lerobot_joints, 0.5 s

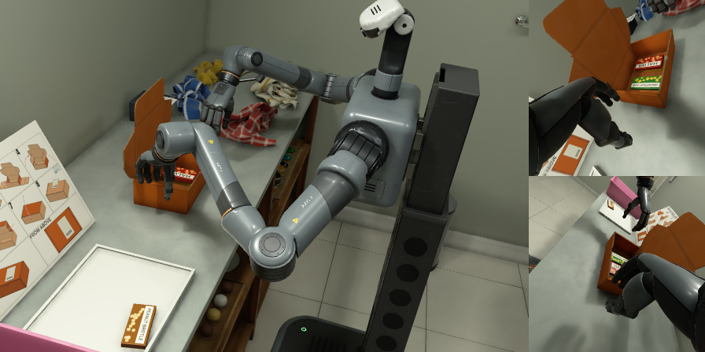R joints 35 57 -22 116 91 -81 -27, 519 -151 936, -1 -1 -100, 20 98 -1, 34, tips 17 22 123, 26 72 125, 6 72 124, -15 72 121. L joints 21 60 -14 123 68 -73 5, 544 220 926, 1 -1 -100, -77 64 -2, 70, tips 16 -3 123, 27 -90 125, 6 -90 124, -16 -90 121. Torso joints 586. Base. Camera 6 1368 1723, 20 -84 -51, -95 -29 11
{"right_j1.pos": 35.4, "right_j2.pos": 57.3, "right_j3.pos": -22.3, "right_j4.pos": 116.3, "right_j5.pos": 91.2, "right_j6.pos": -80.8, "right_j7.pos": -27.1, "right_grip.pos": 35, "right_thumb_x.pos": 17.1, "right_thumb_y.pos": 21.5, "right_thumb_z.pos": 123.2, "right_index_x.pos": 25.8, "right_index_y.pos": 72.1, "right_index_z.pos": 124.8, "right_middle_x.pos": 5.6, "right_middle_y.pos": 71.9, "right_middle_z.pos": 124.4, "right_ring_x.pos": -14.8, "right_ring_y.pos": 72.1, "right_ring_z.pos": 121.0, "left_j1.pos": 20.7, "left_j2.pos": 59.7, "left_j3.pos": -13.7, "left_j4.pos": 123.2, "left_j5.pos": 67.6, "left_j6.pos": -73.5, "left_j7.pos": 4.9, "left_grip.pos": 73, "left_thumb_x.pos": 16.3, "left_thumb_y.pos": -3.1, "left_thumb_z.pos": 123.4, "left_index_x.pos": 27.5, "left_index_y.pos": -89.7, "left_index_z.pos": 124.7, "left_middle_x.pos": 5.6, "left_middle_y.pos": -89.8, "left_middle_z.pos": 124.2, "left_ring_x.pos": -16.4, "left_ring_y.pos": -90.0, "left_ring_z.pos": 121.2, "t1.pos": 585.8, "forward.pos": 0.0, "left.pos": 0.0, "turn_left.pos": 0.0}

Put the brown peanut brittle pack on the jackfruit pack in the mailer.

{"right_j1.pos": 35.5, "right_j2.pos": 57.3, "right_j3.pos": -22.3, "right_j4.pos": 116.3, "right_j5.pos": 91.2, "right_j6.pos": -80.9, "right_j7.pos": -27.1, "right_grip.pos": 35, "right_thumb_x.pos": 16.8, "right_thumb_y.pos": 21.2, "right_thumb_z.pos": 123.8, "right_index_x.pos": 26.1, "right_index_y.pos": 72.3, "right_index_z.pos": 124.8, "right_middle_x.pos": 5.6, "right_middle_y.pos": 71.9, "right_middle_z.pos": 124.5, "right_ring_x.pos": -15.1, "right_ring_y.pos": 72.0, "right_ring_z.pos": 121.1, "left_j1.pos": -5.4, "left_j2.pos": 64.2, "left_j3.pos": 9.5, "left_j4.pos": 127.3, "left_j5.pos": 64.2, "left_j6.pos": -71.2, "left_j7.pos": 10.9, "left_grip.pos": 74, "left_thumb_x.pos": 16.5, "left_thumb_y.pos": -2.5, "left_thumb_z.pos": 123.4, "left_index_x.pos": 27.7, "left_index_y.pos": -89.5, "left_index_z.pos": 124.7, "left_middle_x.pos": 5.6, "left_middle_y.pos": -90.0, "left_middle_z.pos": 124.3, "left_ring_x.pos": -16.6, "left_ring_y.pos": -90.1, "left_ring_z.pos": 121.2, "t1.pos": 585.4, "forward.pos": 0.0, "left.pos": 0.0, "turn_left.pos": 0.0}
